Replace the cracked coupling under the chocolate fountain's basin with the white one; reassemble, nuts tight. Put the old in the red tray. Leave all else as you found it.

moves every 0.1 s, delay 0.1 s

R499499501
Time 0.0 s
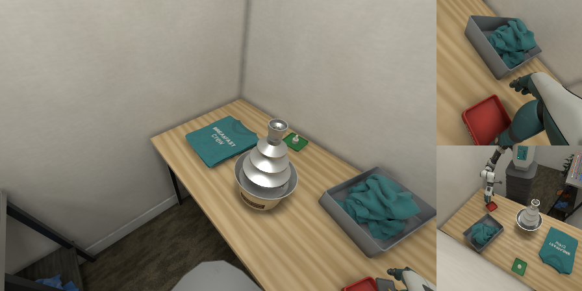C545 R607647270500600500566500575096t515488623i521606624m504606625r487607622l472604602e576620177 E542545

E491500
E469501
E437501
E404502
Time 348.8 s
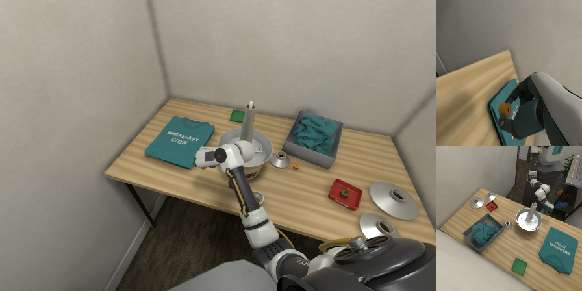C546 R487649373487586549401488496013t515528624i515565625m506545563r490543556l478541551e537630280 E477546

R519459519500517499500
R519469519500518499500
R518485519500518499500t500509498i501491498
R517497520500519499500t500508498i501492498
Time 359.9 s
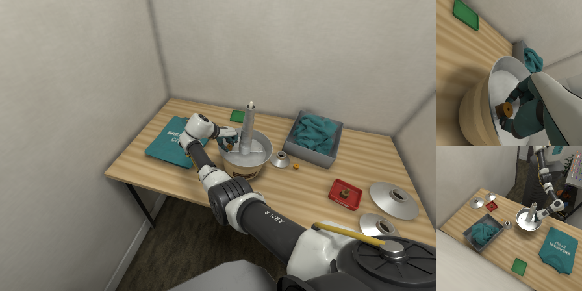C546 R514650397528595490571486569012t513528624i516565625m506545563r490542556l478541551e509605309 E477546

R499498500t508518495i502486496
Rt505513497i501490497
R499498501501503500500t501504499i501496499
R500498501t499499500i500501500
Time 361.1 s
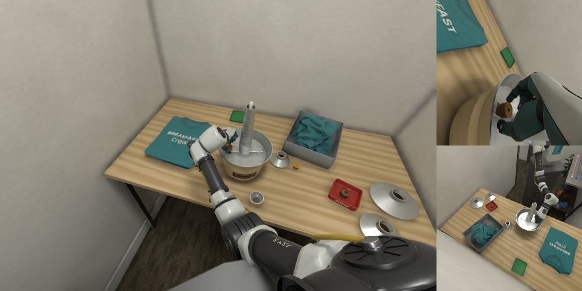C546 R513650397538591515494487599021t515522624i516571625m506544570r490540562l478539556e519623291 E477546

R501499496504451493500i499500500m500500502r500500502
R502498496504454494500r500500502
R502499496505456495500t500505500i499496500r500500502l501500502
R502499496505457497500m500500501
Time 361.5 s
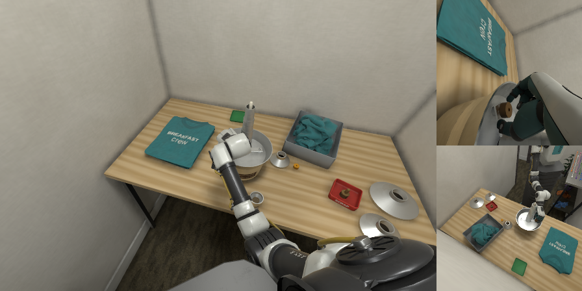C546 R514650397525586545427486567021t515522624i515572625m506544573r490541565l478539558e539629285 E477546

R503500497505458498500t500505500i500495500
R503498498504468499500t500504500i500495500
R502498499502483499500t500505499i501495499r500500499l500500499
R499499499499503500500t501511497i502488497m500500498r500500497l500500497
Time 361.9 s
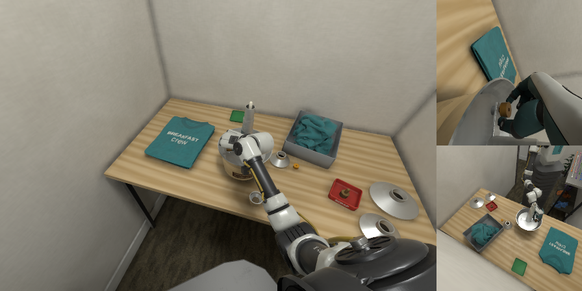C546 R513650396503581558404486525014t515527625i515568626m506544574r490541566l479539560e553626289 E477546

R497499500496523501500t501516495i503483495m500500497
R495499500494535503500m500500497r500500497
R495498501494541504500t502517495i502483494m500500497r500500497l501501498
R496498502495543504500t504518494m500500497l501501498
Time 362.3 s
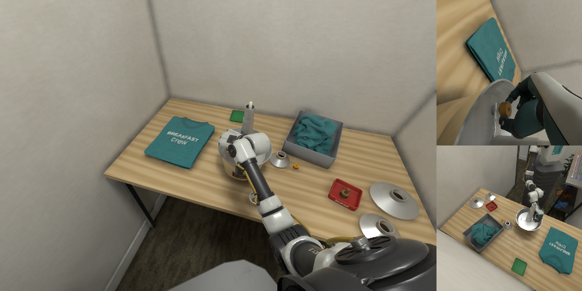C546 R513650397517585551416486552011t513528624i516565625m506544571r490540563l479540557e540628285 E477546

R497498502495545504500m500500497r500500497l501501498
R497498502496547505500m500500497r500500497l500500498
R498498503497549506500
R498498503498551507500i503484495m500500497r500501497l500500498
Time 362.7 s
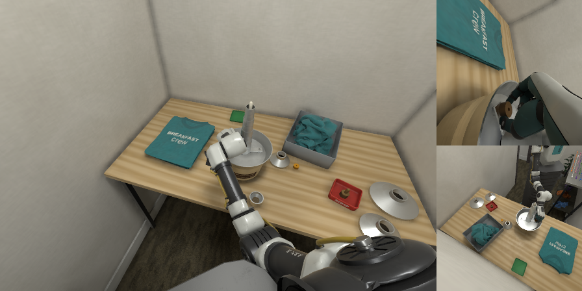C546 R514650397534589531455486588011t514529624i515565624m506544568r490541560l479541555e527627286 E477546

R499498503500552507500
R499498503501553507500t505518495m500500497l500501498
R500498503503551507500m500501498r499501498
R500497503504550506500
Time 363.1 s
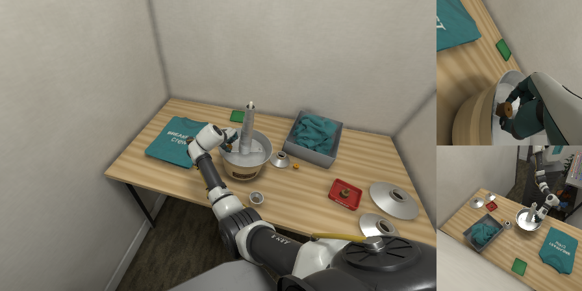C546 R514650397536593501533487593011t513528624i516565624m507544564r491541557l479541552e513614301 E477546

R500497502504542505500t504512497i501491498r500501500
R500497501503528503500t501502500i500499500m500499501r501500501
R500497500501508500500t501499500i500502500l500500501
R499498499499484498500t501497500i500504500
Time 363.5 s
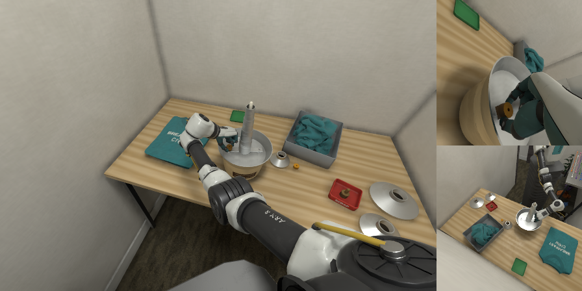C546 R514650397527596489573486567014t512526624i516565625m507544564r491542557l478541552e509604310 E477546

R498499498497466496500
R499499496497455494500i500502500
R499498495498450493500i500499500
R499498495499448492500i500499500
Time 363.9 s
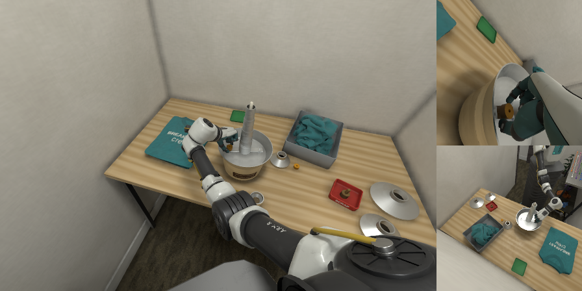C546 R513650397534594498542487590017t513524624i516569625m507544564r491542557l478541552e513614300 E477546

R500498495500449491500t500499500m500500501r500499501l500499501
R501499496502449492500t501499500i500502500m500500505r500498503l501498503
R501499496503450493500m500500506r499499506l500499503
R501499496504452494500t502499500i500503500m500500506l500500503
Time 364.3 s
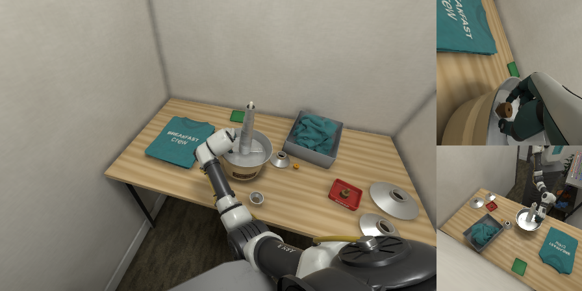C546 R513651397537590524470486595017t513523624i516568625m507543566r491541559l478540553e523625288 E477546

R502499496505455494500i499502501m500500505r499500504l500500503
R503499496505456496500t501505501i499498501m500500504r500500504l501499504
R503499496505458497500t500504500
R503499497505460498500t500505500i500494500
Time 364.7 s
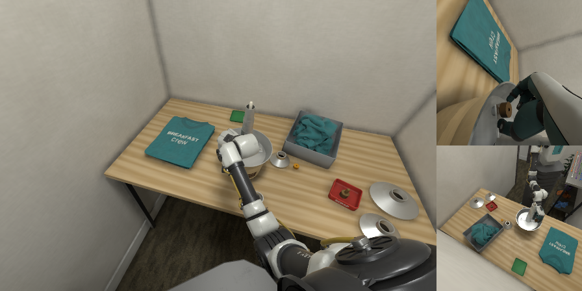C546 R514650397520584550419486557019t515523624i515571626m507543573r490540565l479540558e541628285 E477546

R502500499504472499500
R501499500501488500500t500508498i501491498m500500499r500500498l500500499
R498499500497509501500t501515496i502484495m500500497r500500497l500500497
R496499500495527501500t501520494i503480493
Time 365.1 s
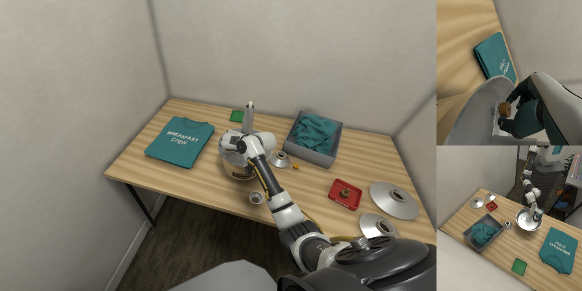C546 R513650396501581559403486521013t515527624i515567626m507543574r490540566l479539559e554626289 E477546

R495498500494538502500t502519494m500500497r500500497l501500497
R496498501495542503500t503520494m500500497r500500497l501501498
R497498502495544504500t505520494m500500497r500500497l501501498
R498498503496546505500m500500497r500500497l500500498
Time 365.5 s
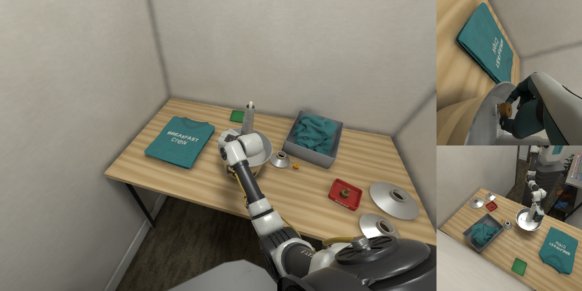C546 R513650397525586545427486567011t513528624i515565625m507543569r490540562l479540555e534628285 E477546

R498498503496548506500
R498498503497550507500m500500497r500500497l500500498
R499498503499551507500
R500498503500552507500m500500497r500501498l500501498
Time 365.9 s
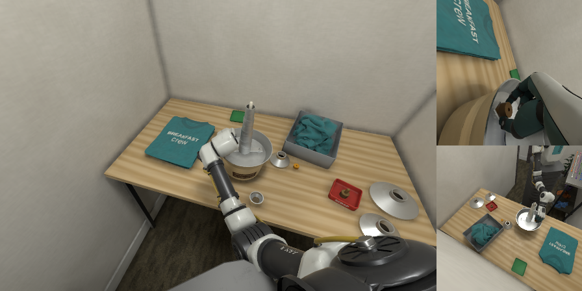C546 R513650397537590522476486596011t514528624i515565625m507543567r490540559l479539553e522625289 E477546

R500498503501552507500
R501498503503551506500
R501498502504549505500t505519494i502484495m500501499r499501499
R501498501504538504500t503510498i501492498
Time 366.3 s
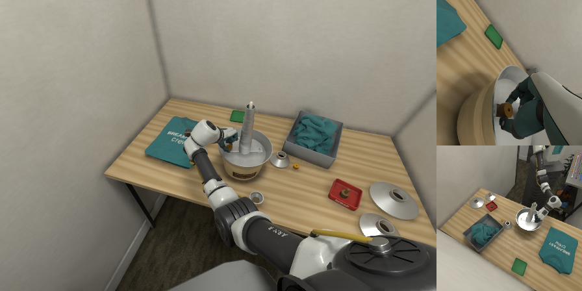C546 R514650397534594497545487588011t513528624i515564625m507543564r491541557l479540552e512613302 E477546

R501498500503523502500t501500500i500501500m500500501r500499500
R500498499500501500500t501498500i500503500m500499501r501499501
R499498498498478497500t502496500i500505500
R499499497497462495500
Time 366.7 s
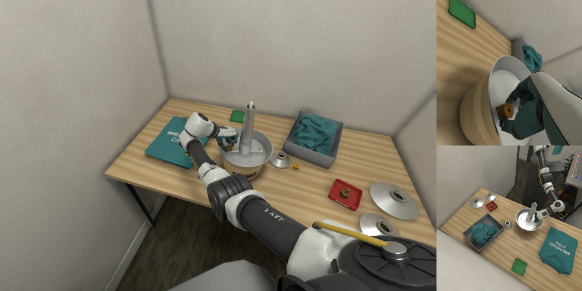C546 R514650397529595490569486571015t512525624i515566625m507544564r491540558l479540552e510607306 E477546

R499499496497453493500t501498500i500502500
R499498495498449492500m500500501l500500501
R499498495499448492500t501499500i500501500m500500505r499499502l500499503
R500499495500448492500m500500506r499501505
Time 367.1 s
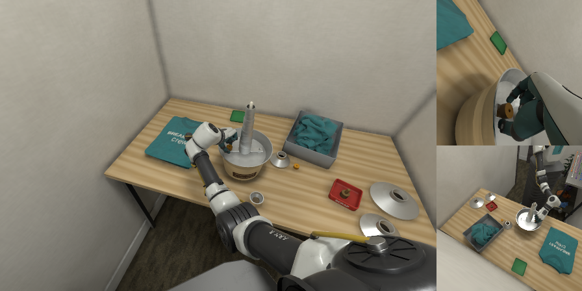C546 R513651397538592509509486599019t513523624i515569625m507543565r491540558l479540552e518622292 E477546

R501499496502450492500i500502501m499500506r499501505l500499506
R501499496504450493500t501500500m499500505r500500504
R502498496504453494500m500500502r500499503
R502498496505455495500t501502500i500497500m500501503r500499503l501500502
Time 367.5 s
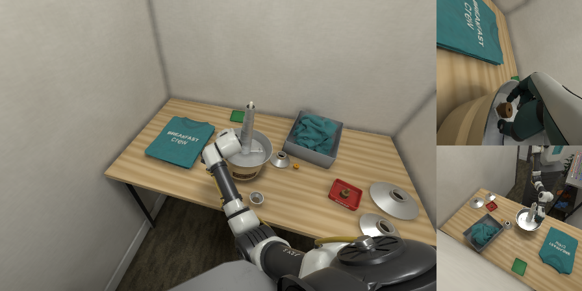C546 R513651397534588534450486585020t514522624i515572626m506543571r490541563l478539557e528627286 E477546

R502499496505457496500t500505500i500494500
R503499497505459497500i500494500
R503499497504463498500t500504500i500495500m500500501
R502500499502477500500t500501500i500498499
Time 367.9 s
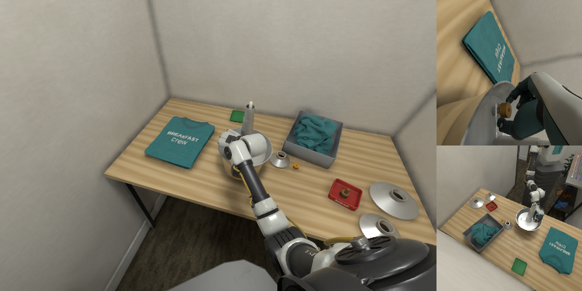C546 R513650396512583555410486541016t515525624i515568626m506544574r490540566l479539559e547628287 E477546

R501499499501490500500t501505499i501492498m500500499r500500499
Rt501512497i502485496m500500497r500500497l500500498
R499499499499500500500t501519494i503479493
R500499499m500500497r500500497l501500497
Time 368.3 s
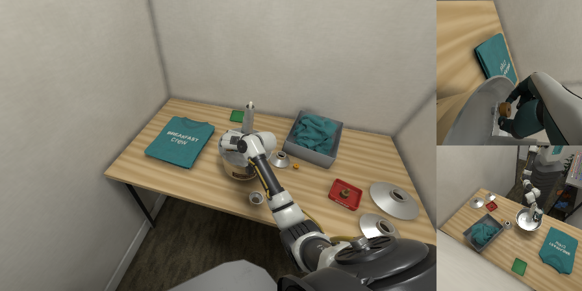C546 R513650396501581559403486520012t515527624i515565625m506544573r490540565l479539559e554625289 E477546

Rt501519494i503480493m500500497r500500497
R499498499499510501500t502519494m500500497l501501497
R497498500496525501500m500500497r500500497
R495498501495537502500m500500497r500500497l500500498
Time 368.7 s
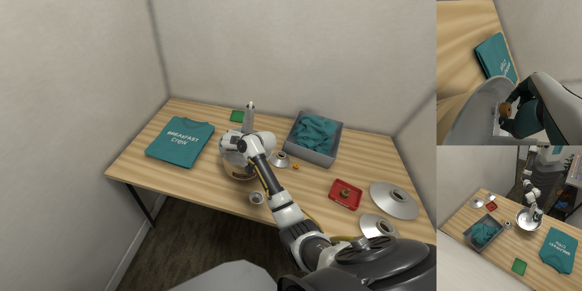C546 R513651396505582557405486529011t515529624i515565625m507544569r490540561l479540555e549627287 E477546

R495498502495541503500m500500497l500500498
R496498503495542504500t503517495i503481494m500500497r500501497l500500498
R497498503496545505500
R497498503496547505500t503517495i503483494m500500497l500501498
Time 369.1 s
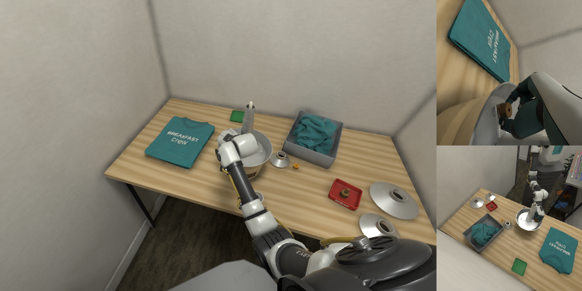C546 R513650397529587539437486576012t514528624i515564625m507544565r490540558l479540553e530628286 E477546

R498498503497549506500t503516496i503484495m500501498r499501499
R498498504499550507500
R499498503500551507500r500502499l500501499
R500498503501551507500
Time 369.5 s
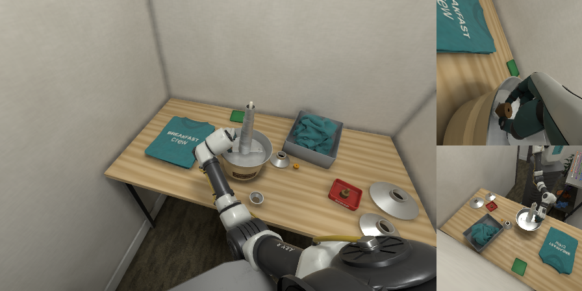C546 R513650397538591516492486599012t514527624i516563625m507545563r490541557l478541551e520623291 E477546

R500498502503550507500i501486496
R500498502504547506500t504516496i501487496
R500498501503540505500t503510498i501492498
R501498500502527503500t501501500i501498500
